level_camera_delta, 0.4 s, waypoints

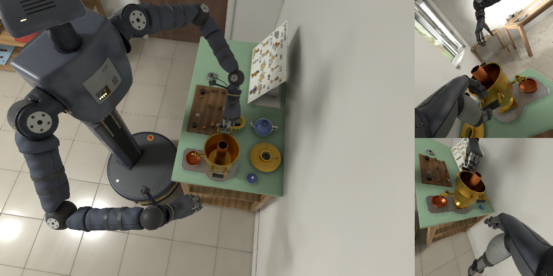R -82 1045 163, 0 100 0, 85 0 52, 96, tips 15 -12 123, 21 106 124, 4 106 125, -13 107 122, -28 104 102. L 101 1081 546, -6 97 -23, 9 23 97, 30, tips 15 -24 124, 23 -70 125, 6 -69 125, -10 -40 66, -22 -39 59. Base. Camera 1313, 1 92 40, 100 -1 0

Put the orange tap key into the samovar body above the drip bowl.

R500500500t500500500i500500500r500500500 L500486500500500500501t500500500i500500500m500500500r500500501l500500501 B500500500
